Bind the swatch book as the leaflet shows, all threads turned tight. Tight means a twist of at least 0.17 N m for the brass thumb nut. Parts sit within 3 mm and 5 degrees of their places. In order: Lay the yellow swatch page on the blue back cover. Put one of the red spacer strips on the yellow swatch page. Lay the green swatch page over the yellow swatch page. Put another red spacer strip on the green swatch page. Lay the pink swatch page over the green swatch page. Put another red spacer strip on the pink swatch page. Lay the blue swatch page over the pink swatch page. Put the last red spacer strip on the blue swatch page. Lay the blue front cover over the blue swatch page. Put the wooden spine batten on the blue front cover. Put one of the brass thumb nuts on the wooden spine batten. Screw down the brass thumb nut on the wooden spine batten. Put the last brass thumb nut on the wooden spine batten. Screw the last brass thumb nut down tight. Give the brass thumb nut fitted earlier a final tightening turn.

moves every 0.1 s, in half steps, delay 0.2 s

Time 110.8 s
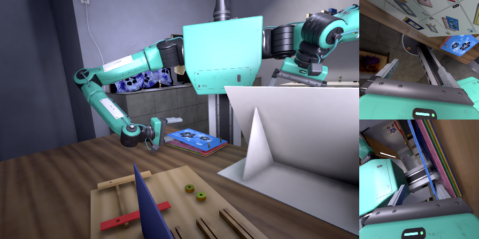C514 R498562456585507552479595521074e395505480 L586532406488589545415468542110e683472400

R452500521
R450496522
R456484520
R466466517501500502460
R483438505501500504460
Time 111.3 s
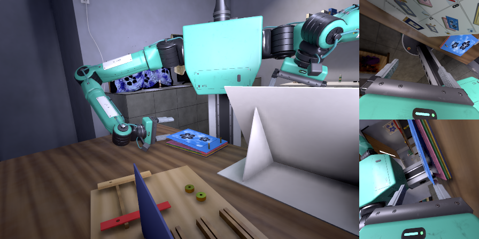C514 R487562461586507551479595521074e393502487 L586532406488589545415468542110e683472400

R495422491501504508467
R499444471502510518500
R497480457503514529500
R492500450504516532500
R492504448505518534500e499480490
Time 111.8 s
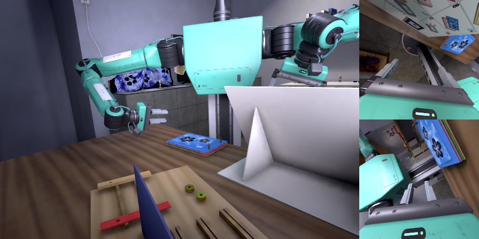C514 R484548458587516547471593524031e391493497 L586532406488589545415468542110e683472400

R492506448503518535500e499484490
R492506448500518534500e499486490
R493506446502518533500
R493506444502518533500
R494506441500520534500
